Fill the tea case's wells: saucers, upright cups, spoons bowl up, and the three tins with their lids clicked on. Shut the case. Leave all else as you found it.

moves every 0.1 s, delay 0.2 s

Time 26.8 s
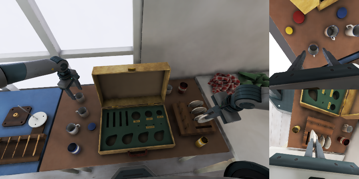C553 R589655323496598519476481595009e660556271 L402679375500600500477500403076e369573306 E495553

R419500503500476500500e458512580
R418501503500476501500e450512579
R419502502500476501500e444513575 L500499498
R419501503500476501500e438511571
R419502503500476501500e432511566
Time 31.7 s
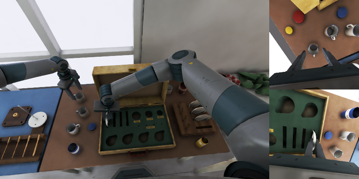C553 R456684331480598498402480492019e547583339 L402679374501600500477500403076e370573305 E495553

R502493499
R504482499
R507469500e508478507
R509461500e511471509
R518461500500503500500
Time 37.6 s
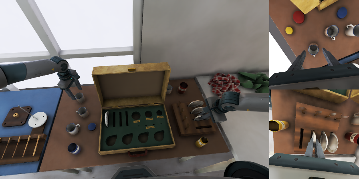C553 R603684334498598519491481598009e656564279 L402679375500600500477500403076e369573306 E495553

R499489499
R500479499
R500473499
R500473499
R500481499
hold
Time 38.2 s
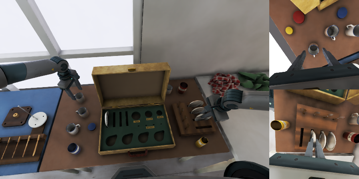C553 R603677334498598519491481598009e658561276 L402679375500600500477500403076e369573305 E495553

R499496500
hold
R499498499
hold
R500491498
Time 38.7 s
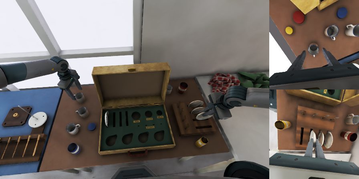C553 R603674334498598519491481598009e658560275 L402679375500600500477500403076e369573305 E495553

R500479499
R497460499500499500500
R491443499500497500500
R477437498500493499500
R458442497500488499500e497487514
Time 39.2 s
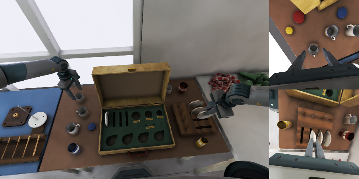C553 R602666334497598519491481598009e660557270 L402679375500600500477500403076e369573305 E495553

R440459497500483499500
R427480497500479500500
R421497497500477500500
R418506497500476500500e461511572
R417509496500476501500e453512573
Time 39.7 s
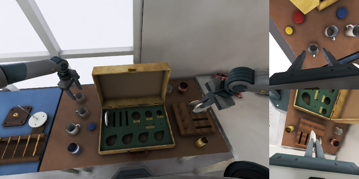C553 R581648334494598518470481593009e654555285 L402679375500600500477500403076e369573306 E495553

R417510496500476501500e446512572
R417511495500476501500
R417512496500475501500
R417512496500474501500
R418513497501473501500e427514553
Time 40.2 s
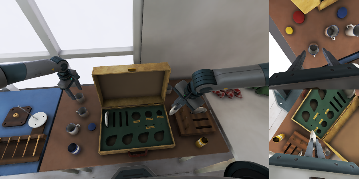C553 R547652332488598515439481577009e632561315 L402679375500600500477500403076e369573305 E495553

R418513496501472501500
R419514496501472500500
R419515496500471500500
R419515497500471501500e421509529
R420515497500471501500e421508523
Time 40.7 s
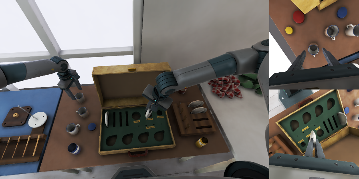C553 R515658332484598510416481551009e607566332 L402679374500600500477500403076e369573305 E495553

R420515497500471501500e421506518
R424515497501472501500e424507512
R430516497501474501500
R445516498501479501500
R465516498500487501500
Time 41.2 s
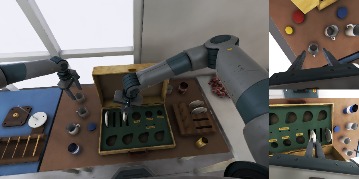C553 R478666331481598501402481507009e567570342 L402679374500600500477500403076e369573305 E495553

R483514499500493501500
R495511499
R500507499
hold
hold
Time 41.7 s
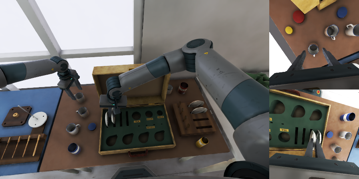C553 R466672331480598498402480491009e557574342 L402679374500600500477500403076e370573305 E495553

hold
R501499499
hold
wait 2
R502499499
R503499499
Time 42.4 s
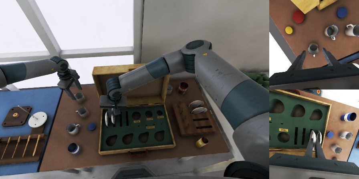C553 R466673331480598498402480491009e557574342 L402679374501600500477500403076e369573305 E495553

hold
hold
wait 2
R500502500
R499506501
R500513501
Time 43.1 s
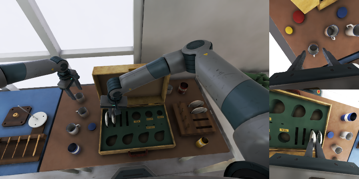C553 R466673331480598498402480491009e558574342 L402679374501600500477500403076e370573305 E495553

R500518500
R501523500
R501524500
R501518499
R501509499501500501500
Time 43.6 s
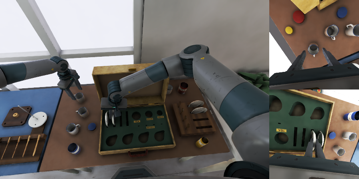C553 R466680331481598498402480491009e557578341 L402679374501600500477500403076e370573305 E495553

hold
hold
hold
R501500499500500500510
R501500499500500500509
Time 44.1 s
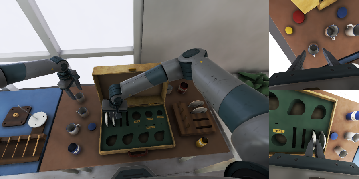C553 R466684331480598499403480491009e557582340 L402679374501600500477500403076e369573305 E495553

hold
hold
R501497499
R503487499
R506475500
R508464500
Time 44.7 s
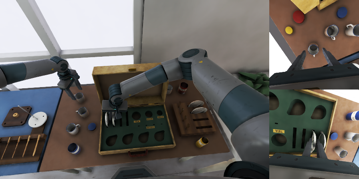C553 R466683331480598499402480491018e557581340 L402679374501600500477500403076e370573305 E495553

R512459500500501500500
R527463501500507500500
R544471503500513500500e543479502
R563482505500520500500e560485497
R574489505499524500500
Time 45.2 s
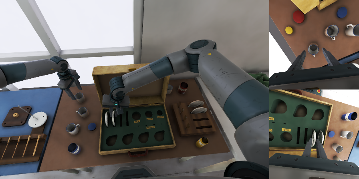C553 R470670332480598499402480493018e563573342 L402679374501600500477500403076e370573305 E495553

R580494505499526500500
R581496506499527500500
R582497506500527499500
R582497506500528499500e574496468
R582497505500528499500e572493464
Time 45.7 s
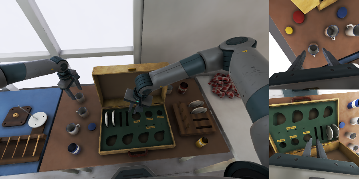C553 R500665334480598506406479526018e592569337 L402679374500600500477500403076e369573305 E495553

R582498505499528499500e569491460
R582498505499527500500e567492454
R582497506500527500500e562490451
R582497505500527500500
R582497505500528499500
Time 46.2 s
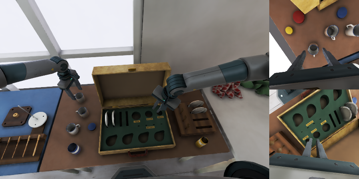C553 R538664337485598513427480565018e629566317 L402679374501600500477500403076e369573305 E495553

R582497505500528499500
R582497506500528499500
R583497505500527499500e537486447
R581498505500527500500e530486451
R576499505500525500500
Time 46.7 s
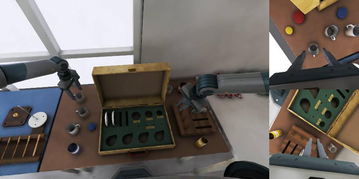C553 R572664340491598518458480589018e650562292 L402679375500600500477500403076e369573305 E495553

R567502504500523500500
R548506504500516499500
R528510503500510499500
R512510502
R504508501
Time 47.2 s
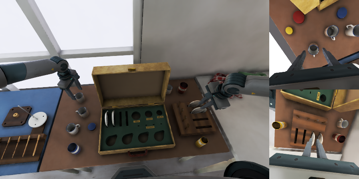C553 R600665342497598519489481597018e657558278 L402679375500600500477500403076e369573306 E495553

hold
hold
hold
R499499499
hold
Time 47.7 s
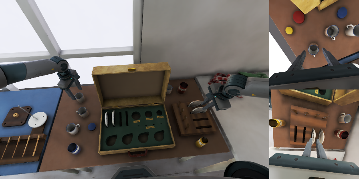C553 R602667343498598519491481598018e657559278 L402679375500600500477500403076e369573305 E495553

hold
hold
R499499499
R498499499
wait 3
R498509501500500500508
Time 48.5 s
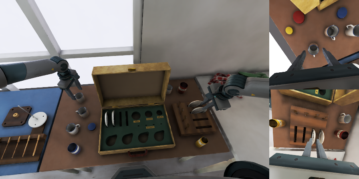C553 R602668343498598519491481598018e657559279 L402679375500600500477500403076e369573305 E495553

R498520503
R498530505
R499533507
R499530505
R499523504
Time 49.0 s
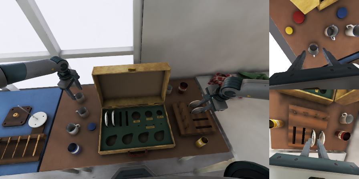C553 R602675344498598519491481598026e654563283 L402679375500600500477500403076e369573306 E495553

R499515502e493505512
R499509501e495502509
hold
hold
R500500499
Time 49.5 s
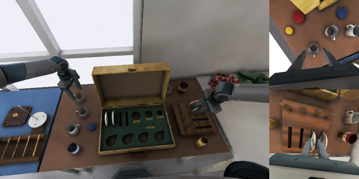C553 R601683346498598519491481598026e652565287 L402679375500600500477500403076e369573305 E495553

hold
hold
hold
R499499499500500500474
hold
hold
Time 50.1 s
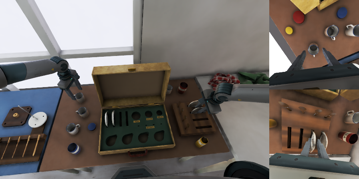C553 R601684346498598519491481598010e652566287 L402679375500600500477500403076e369573305 E495553

hold
R499493500
R500483500
R500475499
R500471499
R500476499
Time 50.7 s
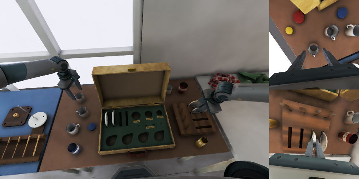C553 R601681346498598518491482598009e653564285 L402679375500600500477500403076e369573305 E495553

R500485499
hold
R500497499
hold
hold
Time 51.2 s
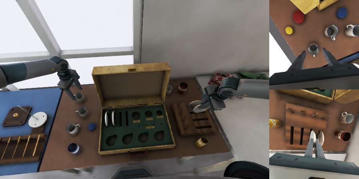C553 R602674346498598519491481598009e654562283 L402679375500600500477500403076e369573305 E495553

R498485498
R495470498500498500500
R482454497500493500500
R467446495500487500500
R447453493500480499500e492487520
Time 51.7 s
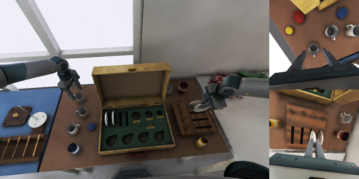C553 R601668346498598519490481598009e656559281 L402679375500600500477500403076e369573305 E495553

R433467491499474499500
R422483490499470500500
R418494489499468500500
R417499489500467501500e462507556
R417501488500467501500e454506559
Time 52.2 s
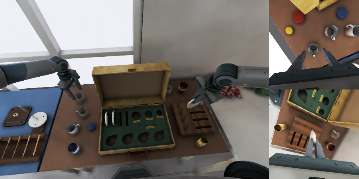C553 R576653343492598517458481589009e649557295 L402679375500600500477500403076e369573306 E495553

R417501488500468501500e450507558
R417501488500469501500e441508558
R417502488500470501500e437508555
R417502489500471501500e432507552
R417502489501472501500e428509547
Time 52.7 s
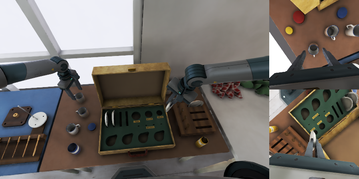C553 R541654339485598511422481560009e627560319 L402679374500600500477500403076e369573305 E495553

R418503490501473501500e426508542
R418503489500474501500e423507537
R419505490500475501500e421505532
R419509490500475501500e421510525
R423514491501476501500e422514518
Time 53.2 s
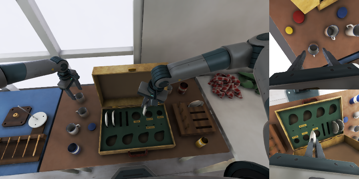C553 R506656335481598504405481524009e595563337 L402679374500600500477500403076e369573305 E495553

R435526491500479501500e432521510
R450535493500484501500
R471535496501490501500
R488529498
R498519499
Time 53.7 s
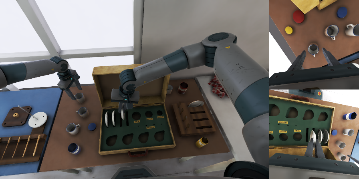C553 R478666332481598498402481494009e569571342 L402680374501600500477500403076e370573305 E495553

R501512499
hold
R501502499
hold
hold
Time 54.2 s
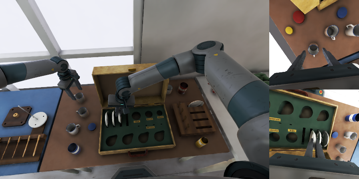C553 R475673332480598498402480491009e567575341 L402679374500600500477500403076e369573305 E495553

hold
hold
R502499499
R503499499
hold
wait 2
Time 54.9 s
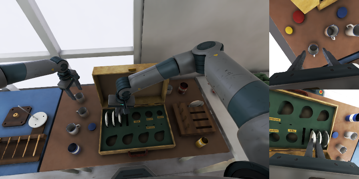C553 R476673332480598498402480491009e567575341 L402680374501600500477500403076e370573305 E495553

hold
R501502499
R500506499
R500513499
R500518499
R501523499
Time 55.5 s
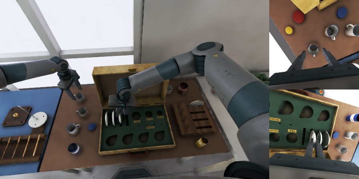C553 R476675332480598498402480492009e568576341 L402680374501600500477500403076e370573305 E495553

R501525499
R501518499
R501509499
hold
hold
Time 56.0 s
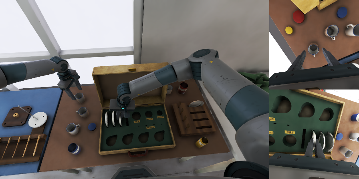C553 R476684332480598498402480492009e566582339 L402680374501600500477500403076e369573305 E495553

R501500499500500500510
R501500499499500500509
hold
hold
R501497499
